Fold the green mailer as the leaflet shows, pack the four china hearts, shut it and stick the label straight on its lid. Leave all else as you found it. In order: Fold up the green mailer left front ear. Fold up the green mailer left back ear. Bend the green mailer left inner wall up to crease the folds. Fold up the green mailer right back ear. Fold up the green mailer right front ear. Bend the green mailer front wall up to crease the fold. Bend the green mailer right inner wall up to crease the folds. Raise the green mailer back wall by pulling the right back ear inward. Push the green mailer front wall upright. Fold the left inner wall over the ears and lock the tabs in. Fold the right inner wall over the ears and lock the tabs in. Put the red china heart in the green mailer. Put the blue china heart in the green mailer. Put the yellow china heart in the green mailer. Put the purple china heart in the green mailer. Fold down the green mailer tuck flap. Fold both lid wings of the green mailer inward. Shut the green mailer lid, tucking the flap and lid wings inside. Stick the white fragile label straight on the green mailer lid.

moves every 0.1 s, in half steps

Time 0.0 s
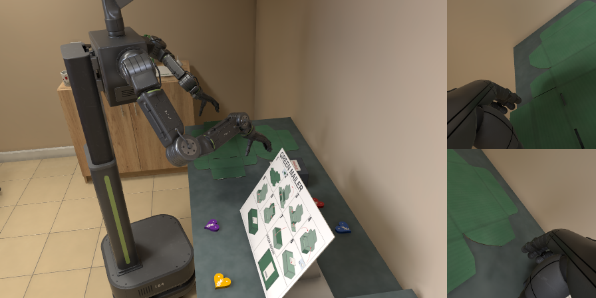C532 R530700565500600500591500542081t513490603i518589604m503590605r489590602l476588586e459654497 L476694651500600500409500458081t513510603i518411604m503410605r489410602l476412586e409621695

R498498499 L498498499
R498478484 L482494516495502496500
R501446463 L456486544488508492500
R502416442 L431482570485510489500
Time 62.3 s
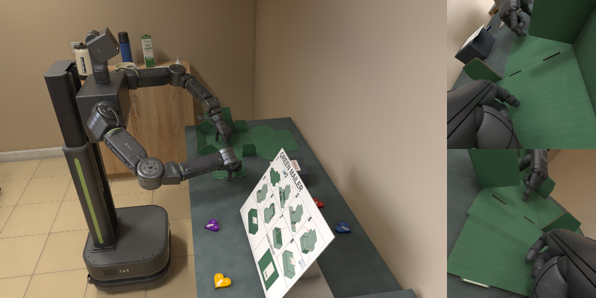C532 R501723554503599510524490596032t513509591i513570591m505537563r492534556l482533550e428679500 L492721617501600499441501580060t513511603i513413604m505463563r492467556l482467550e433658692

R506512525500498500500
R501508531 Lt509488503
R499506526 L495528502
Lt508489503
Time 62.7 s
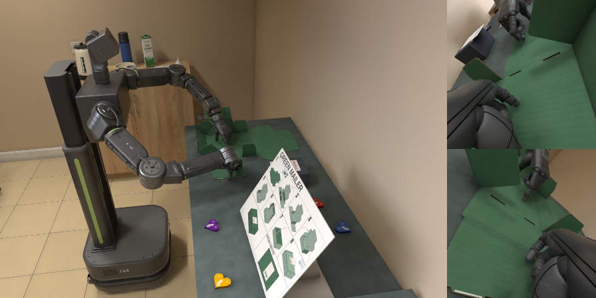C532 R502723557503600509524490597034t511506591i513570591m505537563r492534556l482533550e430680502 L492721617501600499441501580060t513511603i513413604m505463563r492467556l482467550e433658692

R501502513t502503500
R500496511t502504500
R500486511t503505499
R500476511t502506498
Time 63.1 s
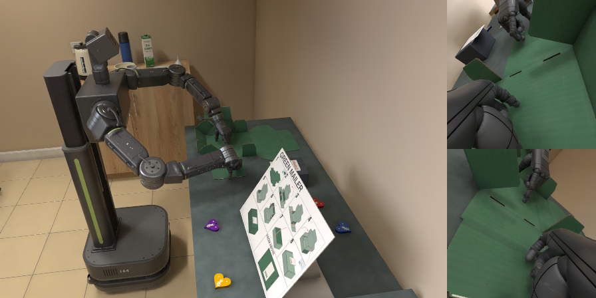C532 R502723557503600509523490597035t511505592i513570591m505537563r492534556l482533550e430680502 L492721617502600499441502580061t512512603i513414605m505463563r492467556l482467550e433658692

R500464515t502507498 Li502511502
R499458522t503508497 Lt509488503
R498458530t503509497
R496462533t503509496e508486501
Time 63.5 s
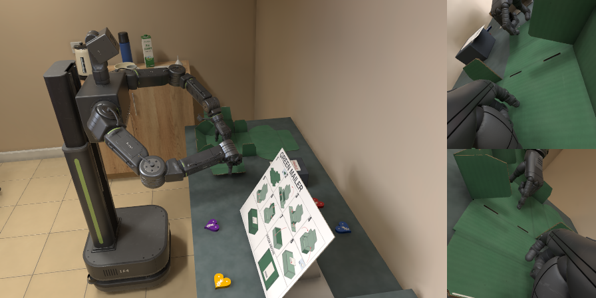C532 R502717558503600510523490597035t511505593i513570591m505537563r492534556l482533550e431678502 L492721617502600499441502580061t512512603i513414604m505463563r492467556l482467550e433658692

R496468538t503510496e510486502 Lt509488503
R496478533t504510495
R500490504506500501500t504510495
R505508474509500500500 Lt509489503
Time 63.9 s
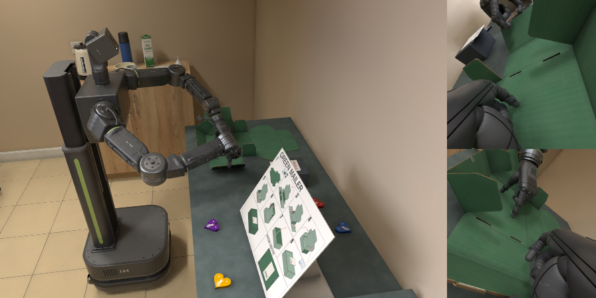C532 R501711561503600509523490597029t513512590i513570591m505537563r492534556l482533550e432675502 L492721617502600499441502580061t512512603i512414604m505463563r492467556l482467550e433658692

R507546455514502498500
R507574455512502497500t501501498
R503576469510502498500t499495501
R499560487t498492503
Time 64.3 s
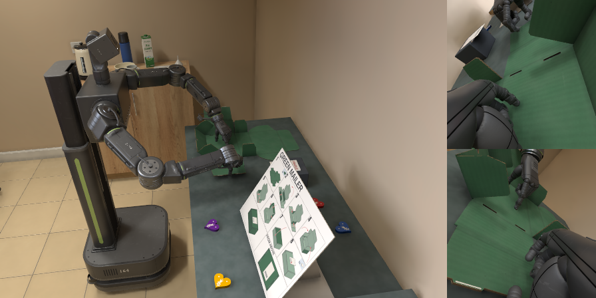C532 R502720555504599516523483596024t515517589i513570591m505537563r492534556l482533550e429679500 L492721617501600499440501580061t513512603i513413604m505463563r492467556l482467550e433658692

R499534506 Lt507490503
R499514517t498495501
R497504521t499498500 Lt506490502
R498504523
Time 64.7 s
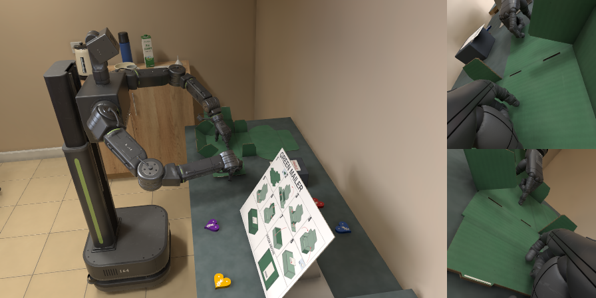C532 R502723555504599517524483596031t512509591i513570591m505537563r492534556l482533550e428681501 L492721617501600499440501580061t512512603i513413604m505463563r492467556l482467550e433658692

R498498519498500499500
R500488515497500501500
R499472513493500501500
R501458513492500503500 Lt506490502
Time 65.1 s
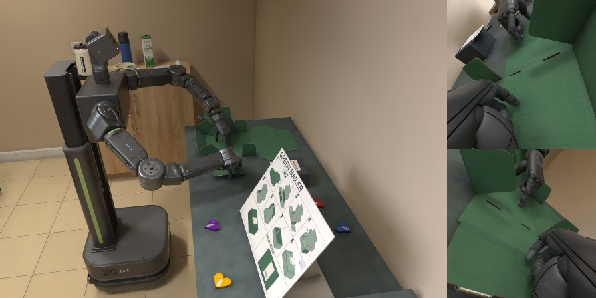C532 R502722558504599515524484596031t513509591i513570591m505537563r492534556l482533550e429680502 L492721617501600499440501580061t513511603i513413604m505463563r492467556l482467550e433658692

R498448523490500502500 Lt505491502
R496446533492500503500
R494442541e519472506
R496438542
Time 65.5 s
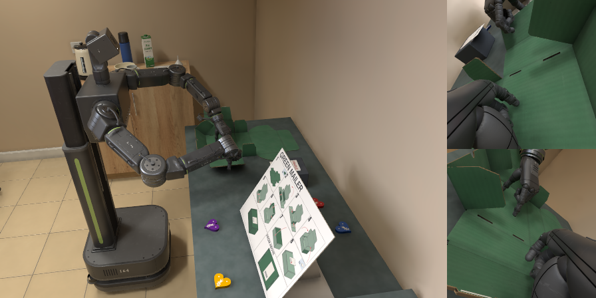C532 R501713563503599511524489597032t513509591i513570591m505537563r492534556l482533550e432677502 L492721617501600499440501580061t513511603i513413604m505463563r492467556l482467550e433658692

R496430549 Lt504491502
R494424557
R492420575
R489424592
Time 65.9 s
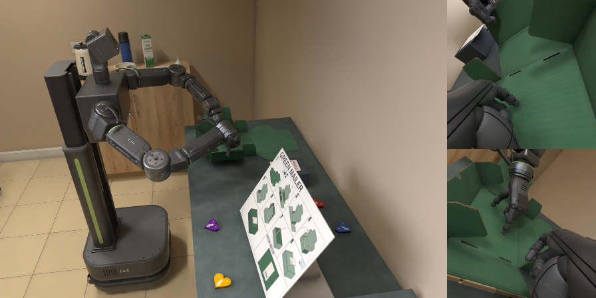C532 R500701571502599510524489597032t513509591i513570591m505537563r492534556l482533550e435672504 L492721617501600499440501580060t512511603i513413604m505463563r492467556l482467550e433658692

R489436602
R489452607
R489470596 Lt504492502
R492482582t500501500
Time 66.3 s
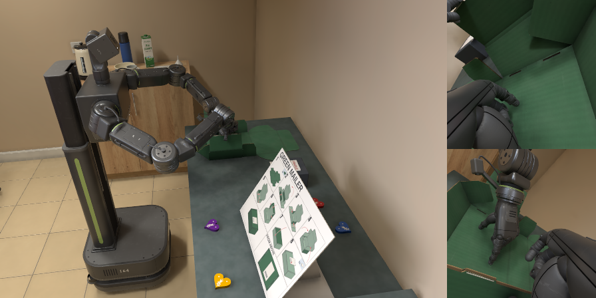C532 R498692588502599510524490597032t513509591i513570591m505537563r492534556l482533550e442670513 L492721617501600499440501580061t512511603i513413604m505463563r492467556l482467550e433658692

R493492554
hold
Li501512503
hold
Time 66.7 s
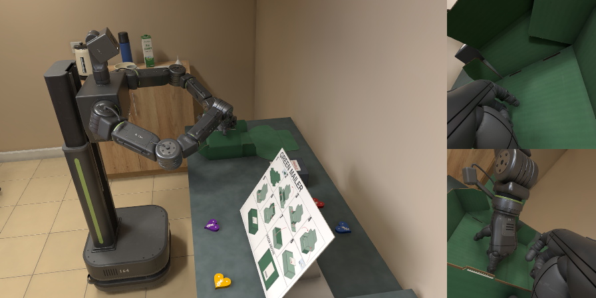C532 R497691595502599510524489597031t512510591i513570591m505537563r492534556l482533550e444670516 L492721617501600499440501580061t512511603i513413604m505463563r492467556l482467550e433658692

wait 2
Rt501500500
R503502499
hold
Lt504493502
hold
Rt500499500
hold
Lt504493502
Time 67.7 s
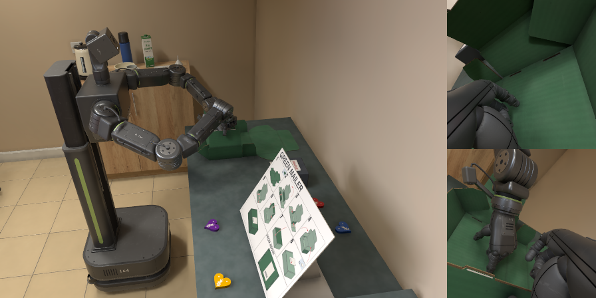C532 R498691594502599510524489597032t513509591i513570591m505537563r492534556l482533550e444670516 L492721617501600499440502580061t512512602i513413604m505463563r492467556l482467550e433658692

Lt504493501
Rt500500499
hold
Rt500501499 Lt505494501i502512503
Lt504495501
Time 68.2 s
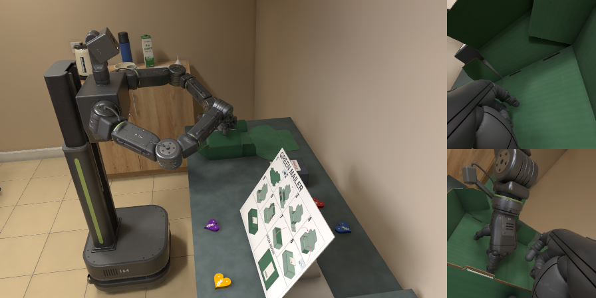C532 R497691595502599510524489597032t513509591i513570591m505537563r492534556l482533550e444670516 L492721617501600499440501580061t512512602i513413604m505463563r492467556l482467550e433658692

hold
R504504482
R508510444e483496466
R512522406
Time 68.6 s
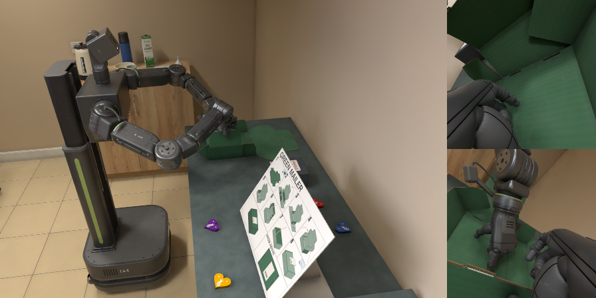C532 R498691592503599510524489597031t513510591i513570591m505537563r492534556l482533550e443670515 L492721617501600499440501580061t512512602i513413604m505463563r492467556l482467550e434658692

R512534385
R514534381t500499500
R513516388
R511502408
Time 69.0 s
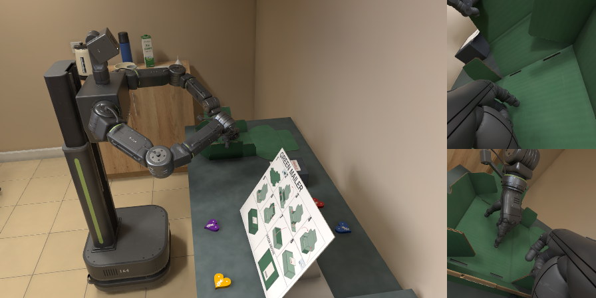C532 R500696573503599511524489597031t513509591i513570591m505537563r492534556l482533550e437671505 L492721617501600499440501580061t512512602i513413604m505463563r492467556l482467550e433658692

R506494443
hold
R502500495
R503500499
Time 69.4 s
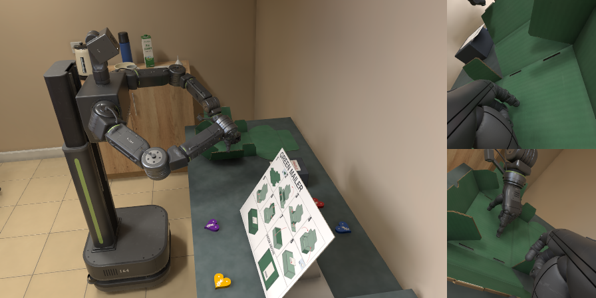C532 R501695566502599511524489597031t513509591i513570591m505537563r492534556l482533550e435670502 L492721617501600499440501580061t512512602i513413604m505463563r492467556l482467550e433658692

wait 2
Ri500500501
Rt501498505i500504506m500500506r500500502
Rt501492511i502511512m499505523r500499514l501498508
Rt501486512i503518510m498527538r498516538l500504528
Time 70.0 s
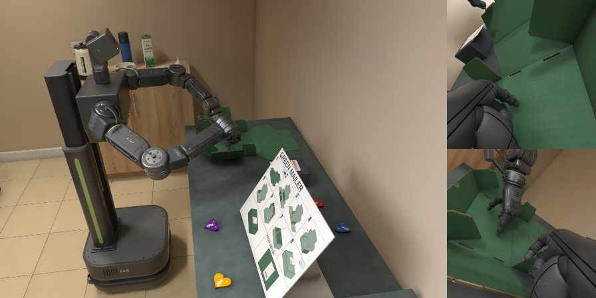C532 R501695566502599510524489597037t514506596i513576599m505536572r492532560l482532552e435670502 L492721617501600499440501580061t512512602i513413604m505463563r492467556l482467550e433658692

Rt497484507i504513506m499545534r497542544l497529539
Rt500489502i504504502m499541518r497554529l492553527
Rt500496500i502501501m500525504r500541508l494548507
Rt501498500m500514500r501518499l498525496
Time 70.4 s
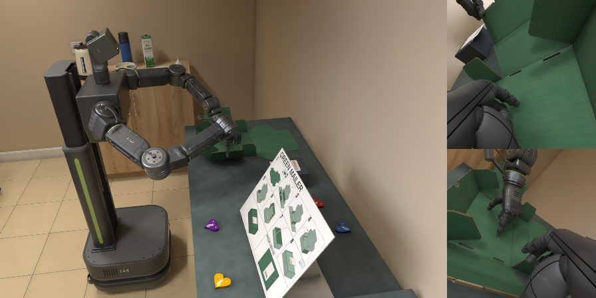C532 R501695566502599510524489597081t513491604i518588605m503582606r489583604l476577591e435670503 L492721617501600499440501580061t512512602i513413604m505463563r492467556l482467550e433658692

Rr501507498l501509496
hold
Rl500503498
Rl500502499
hold
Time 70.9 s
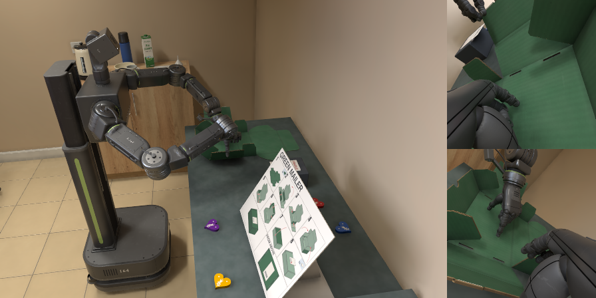C532 R501695566502599510524489597081t513490603i517587605m504590606r490590602l476588586e435670503 L492721617501600499440501580061t512512602i513413604m505463563r492467556l482467550e433658692

R503496503499498497500t499507501i500497500m500497499r500496500l500499501
R512474512500494489500t499513501i500491500m500491499r500491500l500494503
R523454526502488481500t500515501i500490500m500488500r500488500l500491504e518472513
R537452539500482476500t500512500i500492499m500487500r500488500l500492504e530466527
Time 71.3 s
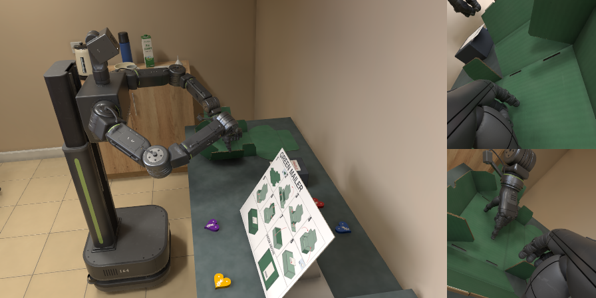C532 R503691568508599511519488597062t513503605i517577606m504579605r490579602l477580589e436669503 L492721617501600499440501580061t512512602i513413604m505463563r492467556l482467550e433658692

R547468552496478474500t500512500i500491499m500487500r500488500l500494503e541470545
R556492560493474477500t500513500i500489500m500488500r500488500l500491502
R562514567490474478500t500514500i500488500m500488500r500488500l501490501
R563530570489474482500i500488500m500488500r500488500l500488500
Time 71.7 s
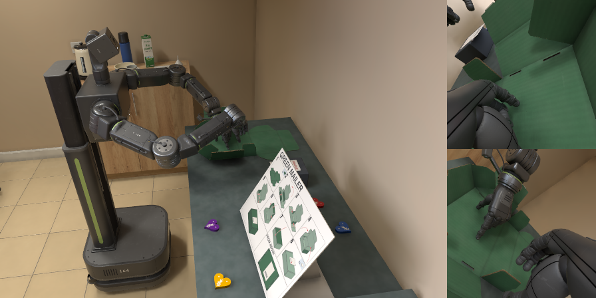C532 R512689578519598509504490599032t513519605i517564605m504563605r490564602l477569592e443665513 L492721617501600499440501580061t512512602i513413604m505463563r492467556l482467550e433658692

R561542569488476483500t500503500i500495500m500495500r500495500l500489500
R556550569484478486500t500502500i500495500m500495500r500495500l500496500
R553558563484482486500t500504499m500499500l500495500
R539564546489488491500t501514496i500493498m500497499l500497500
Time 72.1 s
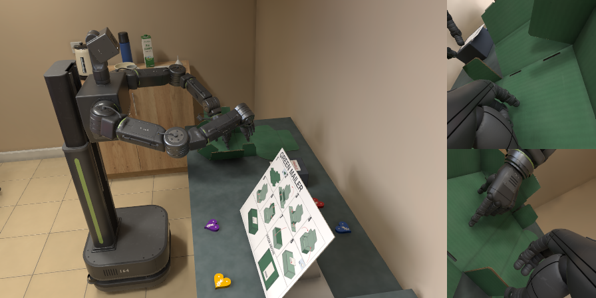C532 R522697588526596504491498600021t513523604i517557605m504558605r490557602l477560592e450665529 L492721617501600499440501580061t512512602i513413604m505463563r492467556l482467550e433658692

R526568525t500503500i500498500m500499500
R514568508t501507498i500495499m500497499
R511562500t499493502i500502501m500500501
R509552500
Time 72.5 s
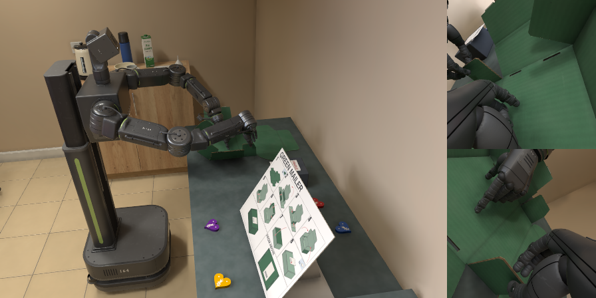C532 R525708590527596503489500599016t513527604i517554605m504556605r490557602l477559592e451668536 L492721617501600499440501580061t512512602i513413604m505463563r492467556l482467550e433658692

R506538501
R504522502
R502512501
hold
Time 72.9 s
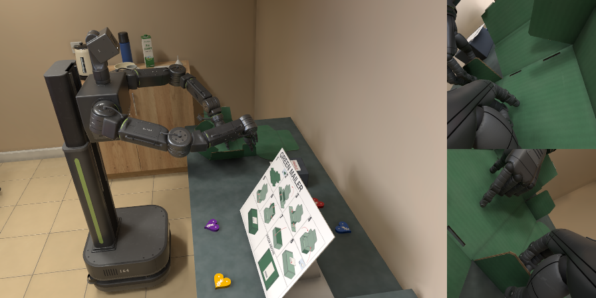C532 R525711590527596503489500599021t512523605i517556605m504557606r490557602l477559592e451670537 L492721617501600499440501580061t512512602i513413604m505463563r492467556l482467550e433658692

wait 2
Rt501501500i500499500m500499500l500499500
Rt501506500i500495500m500494500r500495500l500495500
Rl500495500
Rt500505500i500495500m500494500r500495500l500494500
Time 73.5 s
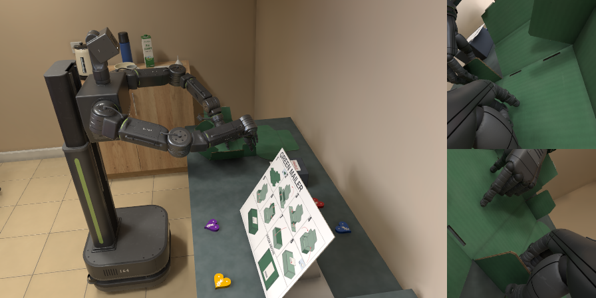C532 R525711590528596503489500599013t513527605i517552605m504552606r490553602l476555592e451670537 L492721617501600499440501580061t512512602i513413604m505463563r492467556l482467550e433658692

Rt500505500i500495500m500494500r500495500l500494500
Rt500505500i500495500m500494500r500495500l500494500
Rt500505500i500494500m500494500r500495500l501494500
Rt500505500i500494500m500495500r500495500l501494500
